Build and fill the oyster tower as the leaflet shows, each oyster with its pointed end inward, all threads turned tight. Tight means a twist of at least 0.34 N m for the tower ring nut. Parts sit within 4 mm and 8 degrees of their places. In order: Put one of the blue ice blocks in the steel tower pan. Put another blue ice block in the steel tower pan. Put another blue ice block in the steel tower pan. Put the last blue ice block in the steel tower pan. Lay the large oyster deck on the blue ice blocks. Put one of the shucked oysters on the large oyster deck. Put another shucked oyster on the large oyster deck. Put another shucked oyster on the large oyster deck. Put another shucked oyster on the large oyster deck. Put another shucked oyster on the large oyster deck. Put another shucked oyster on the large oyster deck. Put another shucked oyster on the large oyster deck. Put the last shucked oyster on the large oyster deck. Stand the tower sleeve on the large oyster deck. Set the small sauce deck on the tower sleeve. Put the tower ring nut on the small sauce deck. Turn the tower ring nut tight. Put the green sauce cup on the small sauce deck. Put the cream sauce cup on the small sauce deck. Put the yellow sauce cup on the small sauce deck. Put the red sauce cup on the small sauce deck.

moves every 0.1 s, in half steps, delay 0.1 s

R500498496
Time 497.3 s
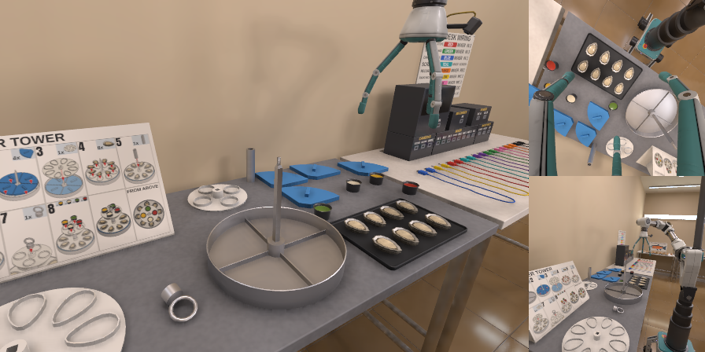C523 R583531409500600500417500444175t500404700i583548700m417548700e672461406

R502496500500496500500t500506500i495497500m505497500
R506492503500488500500t500512500i490494500m510494500
R513496511500474500500t500512500i490494500m510494500
R522508520500458500500t500511500i491495500m509495500
R529524529500442500500t500511500i490495500m510495500
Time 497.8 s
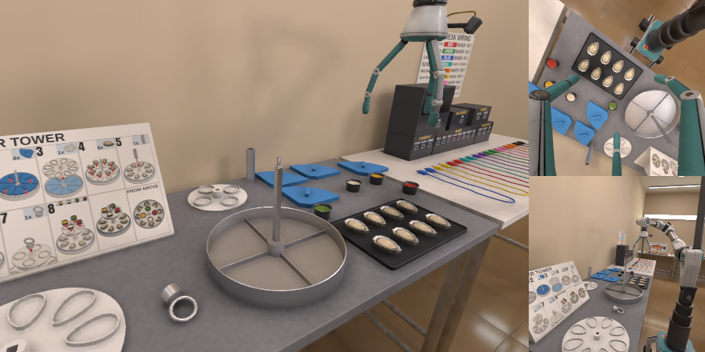C523 R585531411500600500421500438154t500417700i572542700m428542700e674463406

R536538535500426500500t500511500i491495500m509495500e537558526
R538546536502414500500t500511500i491495500m509495500e539566528
R538550536502408500500t500511500i491494500m509494500
R536550535502406500500t500511500i491494500m509494500
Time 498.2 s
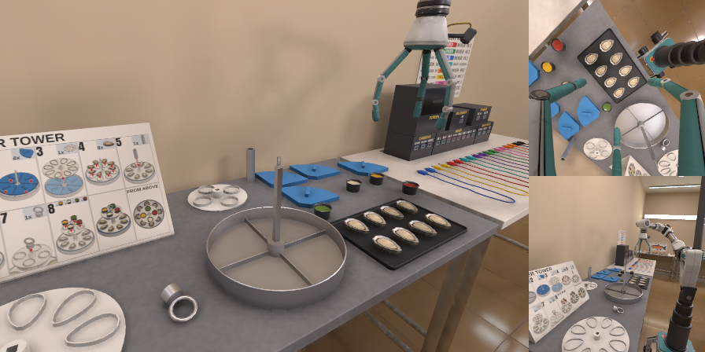C523 R590537416500600500450499413127t500431700i561535700m439535700e679471410

R535548533502406500500t500511500i490494500m510494500
R533550531500404500500t500511500i490495500m510495500e534560517
R533550531500404500500t500511500i490495500m510495500e536562515
R533552533500404498500t500512500i490494500m510494500e533560513
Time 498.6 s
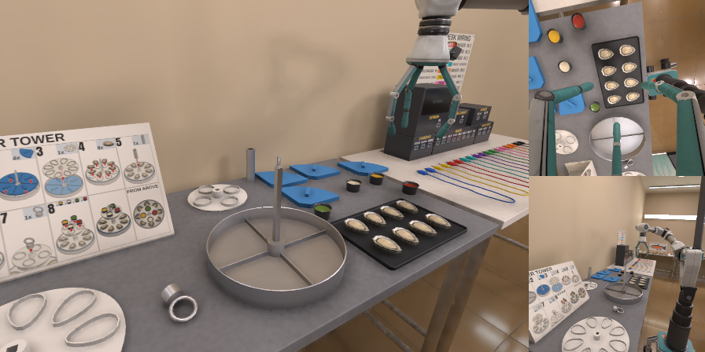C523 R595545422499600500498500400097t500446700i548528700m452528700e684480413

R535554533502404500500t500512500i490494500m510494500e537558506
R535554533502408500500t500512500i490494500m510494500e535556505
R535554533502414500500t500512500i489494500m511494500
R531548529502426500500t500512500i489494500m511494500
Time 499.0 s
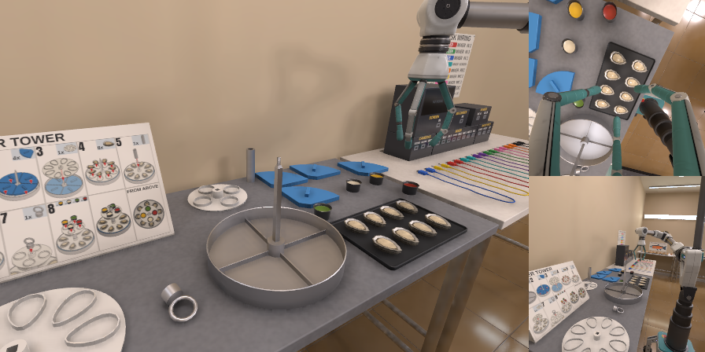C523 R601553427500600500547500412067t500462700i536520700m464521700e689488414

R524540524500444500500t500506500i489494500m511494500
R516526515500462500500t500506500i495497500m505497500
R509514507500478500500i495497500m505497500
Rt500506498i494496498m506496498
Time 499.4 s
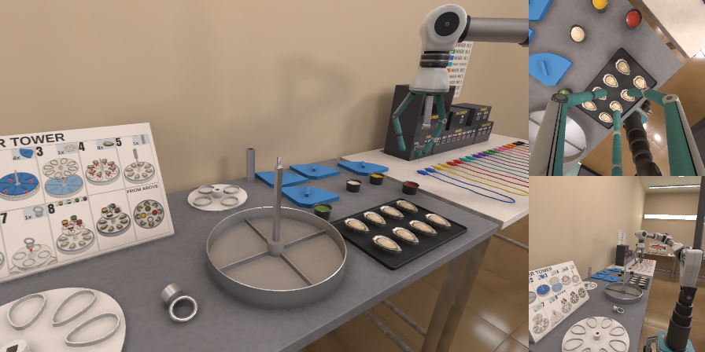C523 R604560431500600499571500429043t500472700i525514700m475514700e691492414

R502500500t500512496i485491495m515491495
Rt500500501i501500500m499500500
R500498498t500496502i505503502m495503502
hold
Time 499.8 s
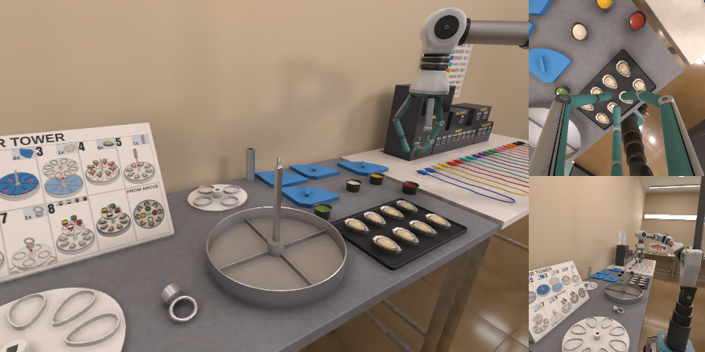C523 R605560432500600500573500432028t500478699i517510698m483510698e692492414

hold
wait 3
R497496494
hold
hold
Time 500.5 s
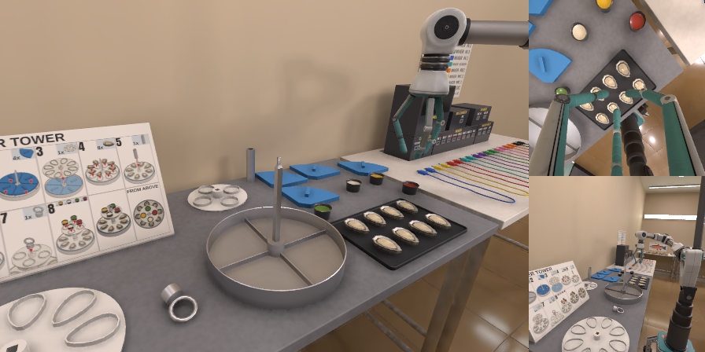C523 R605560432500600500573500432038t500475700i522513700m478513700e692492414

R500496496
R500496496
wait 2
B500500501
B502500509
B504499522
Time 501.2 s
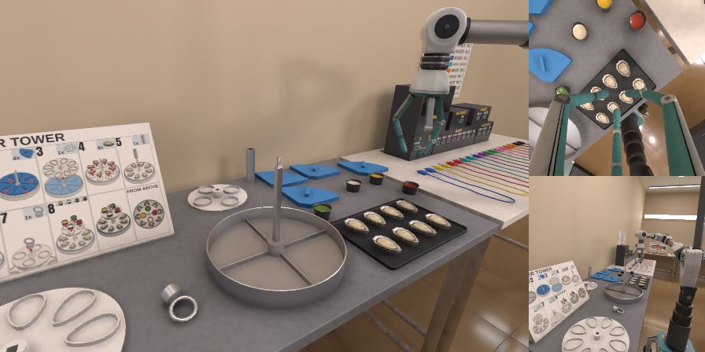C523 R604560432500600500573500432038t500475700i522513700m478513700e690492415

B507499537
B509499551
B511499562
B512499570
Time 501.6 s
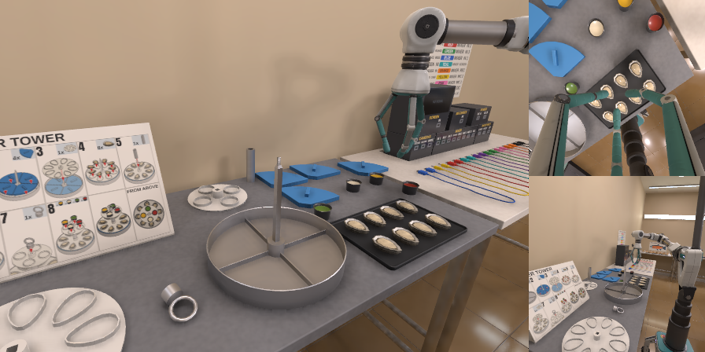C523 R587560434500600500581500441038t500475700i522513700m478513700e672492429

B513499575
B514499576
B513499573
B512499566
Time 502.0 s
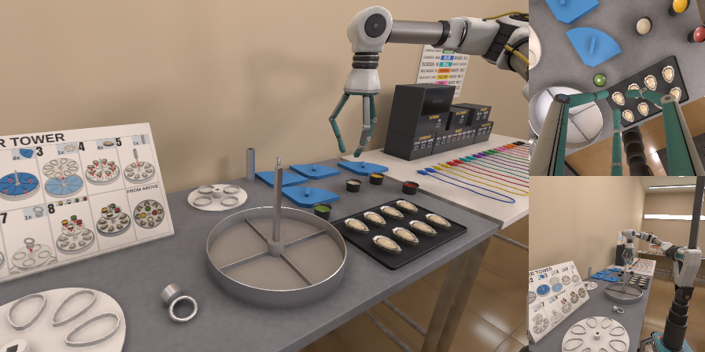C523 R556560431500600500591500460038t500475700i522513700m478513700e640492445

B510499557
B508499546
B505499532
B503499516
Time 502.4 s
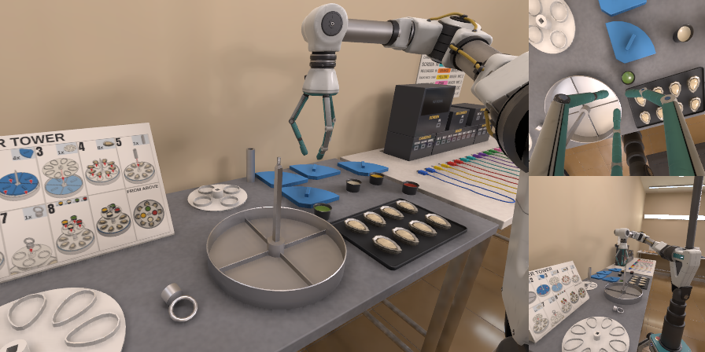C523 R535560426500600500597500474038t500475700i522513700m478513700e618492451

hold
hold
hold
hold
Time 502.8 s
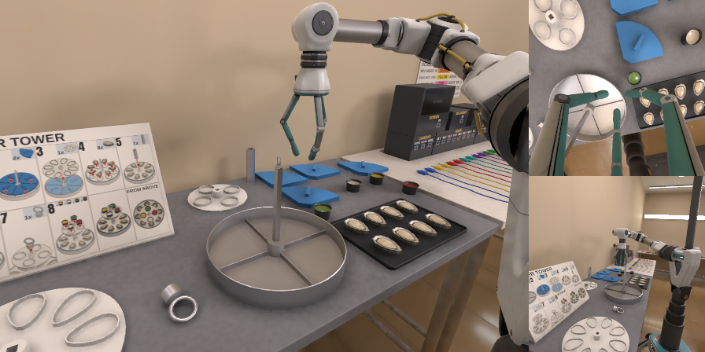C523 R533560425500600500597500476038t500475700i522513700m478513700e617492452

hold
hold
R502496500
R504496504502502500500
R507496509
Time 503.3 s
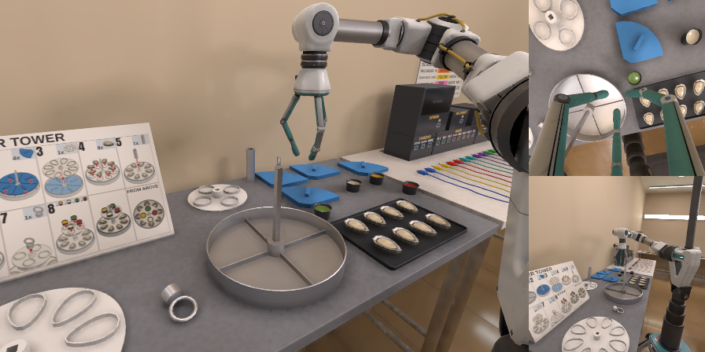C523 R533560425500600500597500476038t500475700i522513700m478513700e617492452

R510496515502504500500e520504500
R514496523502506500500e526500497
R517496528504506502500e530498495
R519496532504508502500e534498495
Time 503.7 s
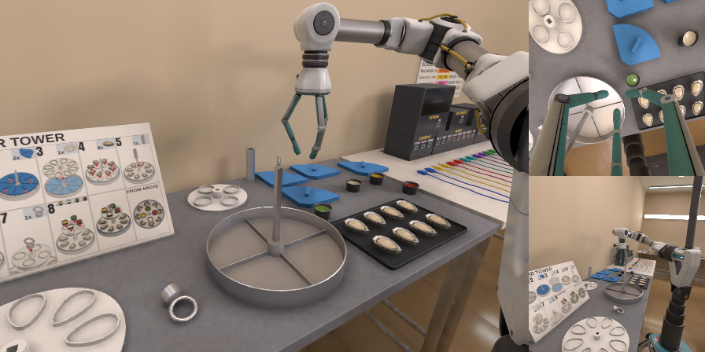C523 R534560428500600500596500474038t500475700i522513700m478513700e620492451

R524498538506508501500e538500494
R526498542504510500500e540502494
R531498545504510500500e544504494
R533498547504512502500e546510493
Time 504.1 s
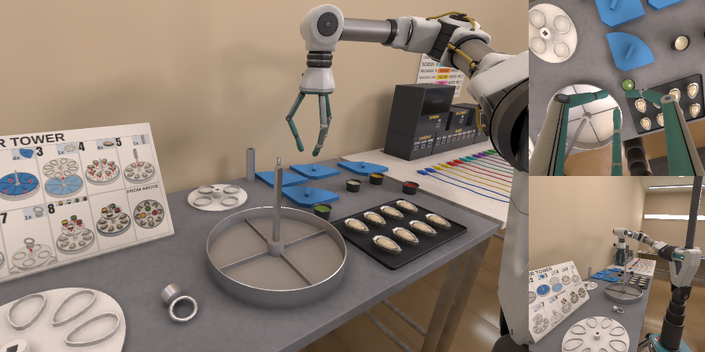C523 R537560435499600503595501469038t500475700i522513700m478513700e626491450

R537500551504512502500e549508491
R539502552504512502500e551512491
R541504552504512502500e551516491
R543508552502514502500e551520491
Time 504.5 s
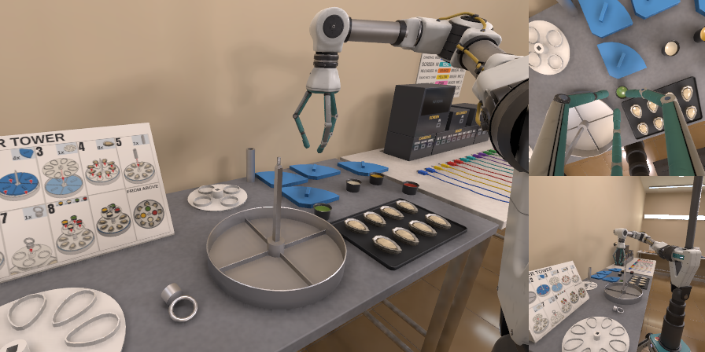C523 R543560443499600504593503463038t500475700i522513700m478513700e633492449

R545512550502514502500e551522491
R545516548500512502500e549526491
R543520546500512502500e548534493
R540524542498510502500e546538493
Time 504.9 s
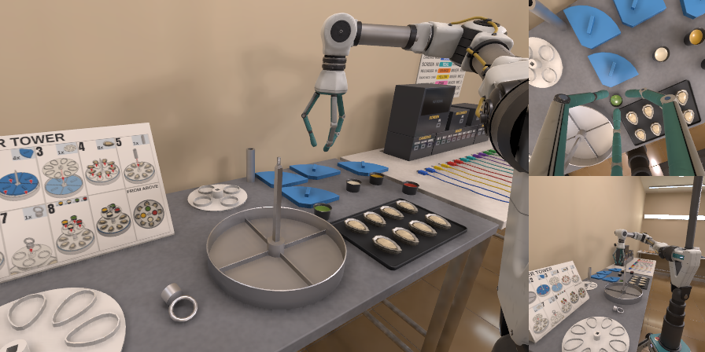C523 R549562451498600505590504457038t500475700i522513700m478513700e641495448

R538528538496510502500e540544496
R536532535496508502500e536546496
R531536529496506502500e534546497
R526540523494504503500e524552500
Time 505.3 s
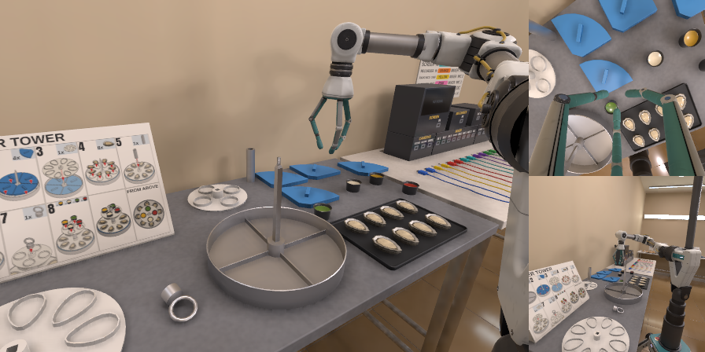C523 R555567458496600503588505452038t500475700i522513700m478513700e647502447

R520542520494502503500e520550500
R514544515494500501500e516552502
R507546511494498501500e510550503
R501546508494498501500e505552506
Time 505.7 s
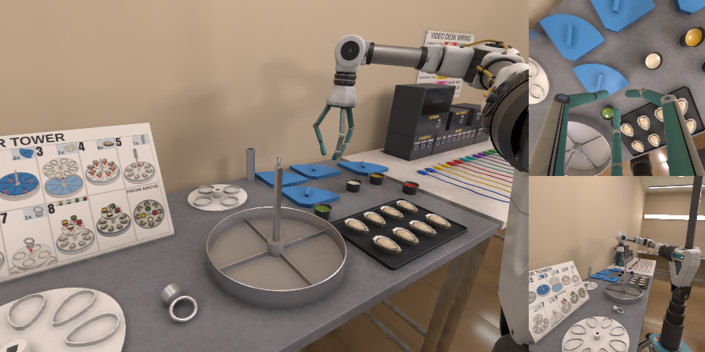C523 R558574461495600500587504451038t500475700i522513700m478513700e650509447

R494546505494496501500e497552508
R490544499496494500500e493544509
R486542497496492500500e487540509
R481540494498490500500e485534512
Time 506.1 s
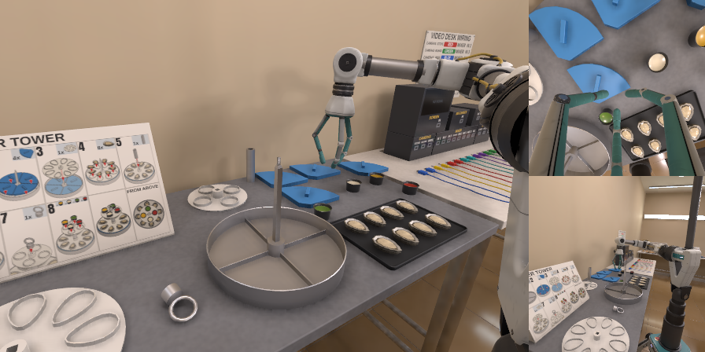C523 R558581462494600496588503453038t500475700i522513700m478513700e649517448

R477536494498490500500
R475532494498488500500
R473528493500488500500e475528513
R473526493500488498500
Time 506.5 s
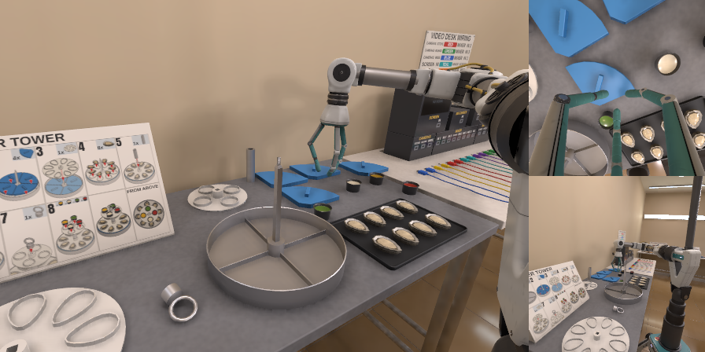C523 R554587461495600494591503458038t500475700i522513700m478513700e645522450

R473524493502488498500
R473520493502488498500e473520511
R475516494504488498500e475504511
R476512496504488498500e477490510
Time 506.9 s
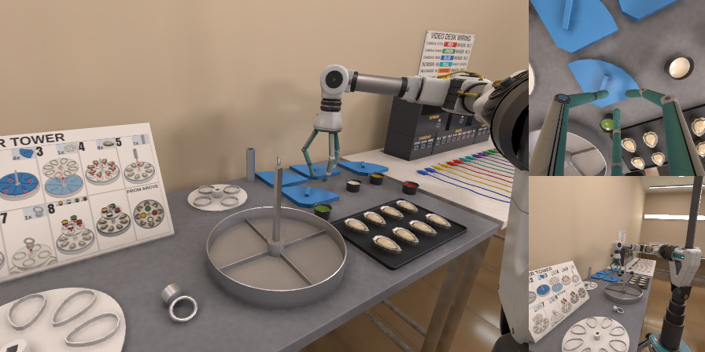C523 R550591461496600494593502464038t500475700i522513700m478513700e640526452

R478508498506488497500e479484510
R480508498506490497500e477486508
R482506500506490497500e479490508
R486504499504492498500
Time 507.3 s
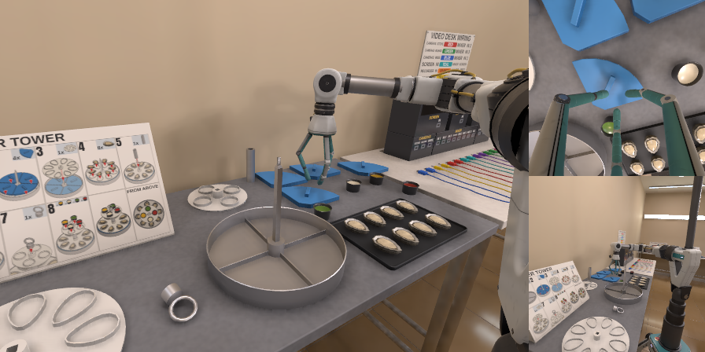C523 R547593461498600497595501470038t500475700i522513700m478513700e636524453

R488500499504492498500
R490500501504494498500
R492500499504494498500
R492498499e490494503
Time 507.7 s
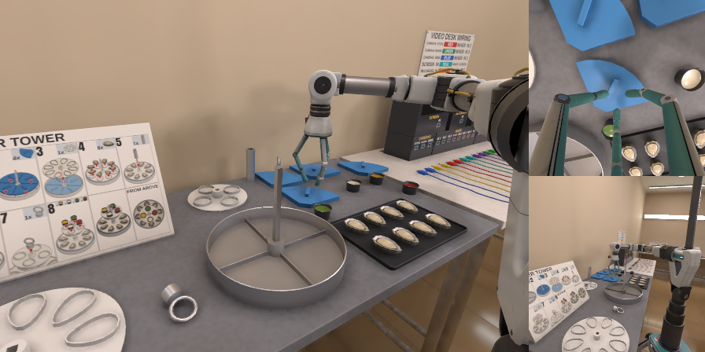C523 R545594461499600499596500473038t500475700i522513700m478513700e634524454

hold
R496496500502498500500
R500498498
R500498498
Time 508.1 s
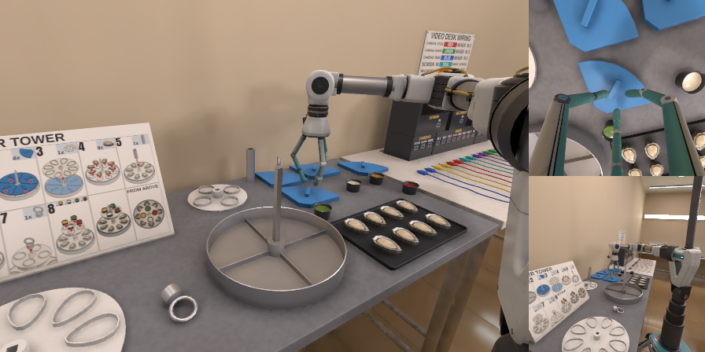C523 R544594462500600500597500475038t500475700i522513700m478513700e633523454

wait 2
R500510500
R498524502
R498542502
R498550500500498500500
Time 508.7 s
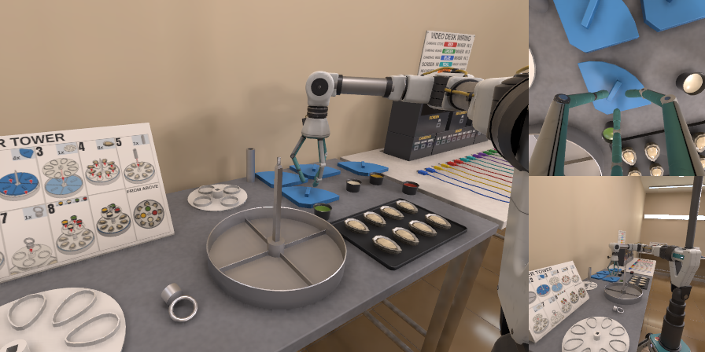C523 R544596462500600500597500475038t500475700i522513700m478513700e632523454

R500548498
R502538498t500503500i497499500m503499500
R502524498t500506500i496498500m504497500
Ri496497500m504497500
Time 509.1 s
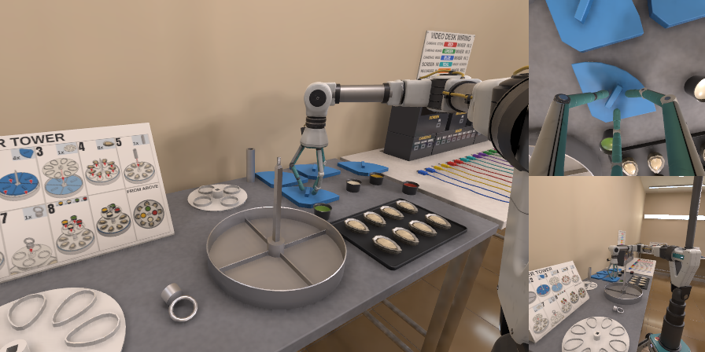C523 R544604463500600500597500476035t500477700i521512700m479512700e632525454

Rt500506500i496497500m504497500
Rt500501500i496497500m505498500
Ri495498500m505498500
Ri495498500m505498500
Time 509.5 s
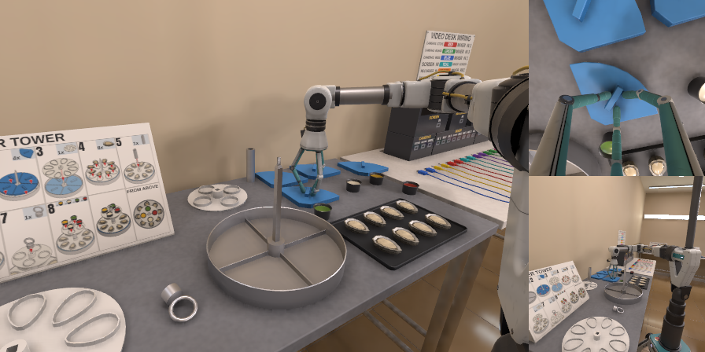C523 R543605463500600500597500476023t500481700i515509700m485509700e632525454

Ri496498500m504497500
Ri496497500m504497500
Ri496497500m504497500
Ri496497500m504498500
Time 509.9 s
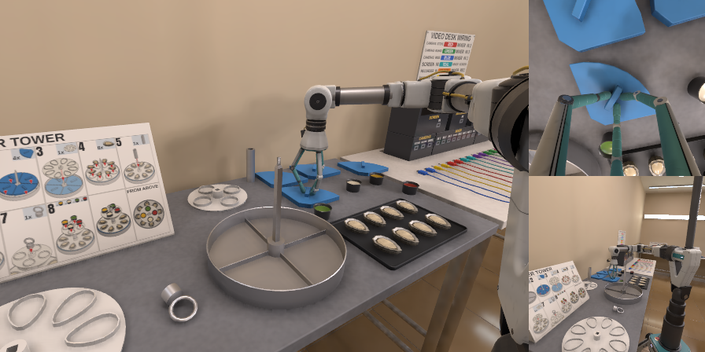C523 R543605463500600500597500476015t500480700i510506699m490505700e632525454

Ri496498500m504498500
Ri495498500m505497500
Ri495497500m505497500
Rt500504499i497498499m503498499
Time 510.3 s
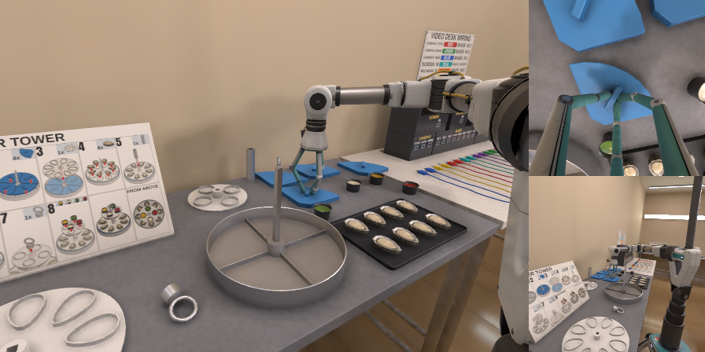C523 R544605463500600500597500476010t500480700i506504700m494503700e632525454

Rt500511497i490494495m510494495
Rt500517494i483490491m517490491
Rt500518494i480488490m520488490
Rm520488490
hold
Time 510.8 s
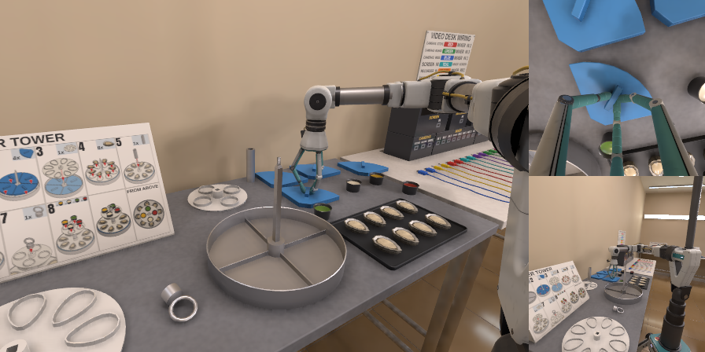C523 R544605463500600500597500476006t500482699i504503699m496503699e632525454

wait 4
R500494496
R500478496500502500500
R501458494500506500500
R508434477500516500500
R516418454500528500500
R524412421500544500500
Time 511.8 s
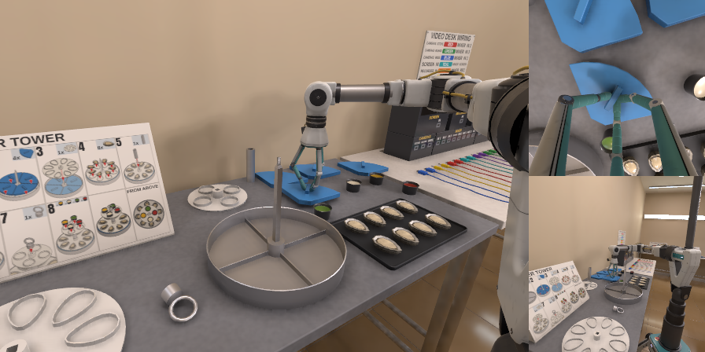C523 R544599461500600500596500472006t500482699i504503699m496503699e633524454

R530414395502556500500
R529426372502566500500
R524436361500572500500
R515448352500576498500
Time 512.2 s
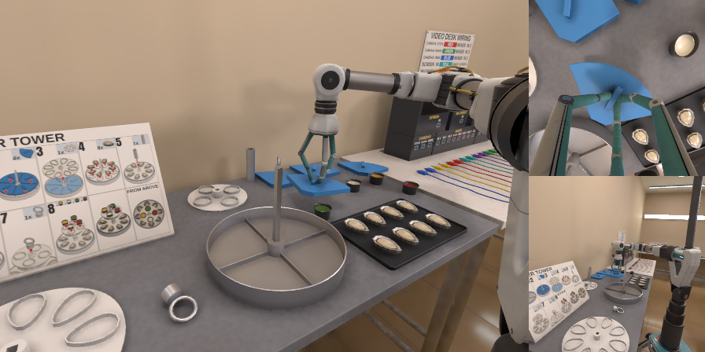C523 R548587446499600501584501446006t500482699i504503699m496503699e637522453

R507458349498578498500e473490511
R497466346498580498500
R489472346498582500500
R480480345500582500500
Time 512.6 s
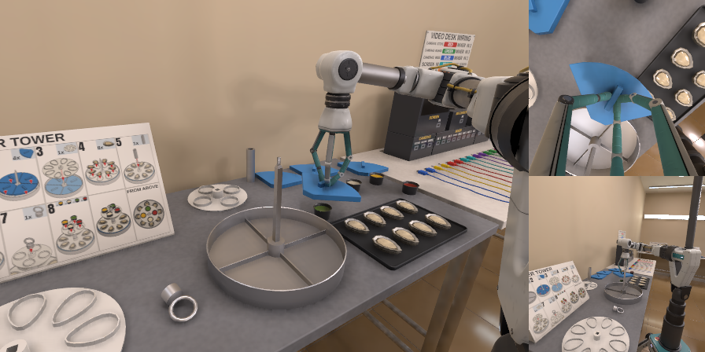C523 R549581423500600500555501417006t500482699i504503699m496503699e629520455

R471488346500580500500
R461500349498578500500
R453510354498576500500e345496501
R448526364498570500500e344500491
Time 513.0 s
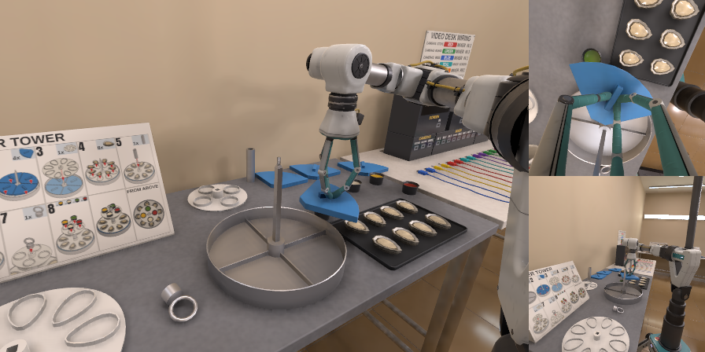C523 R544580400500600501516501401006t500482699i504503699m496503699e607520457

R446538379498562500500e354506483
R457546410498548500500e394516483
R470546441498536500500e437520488
R485536469
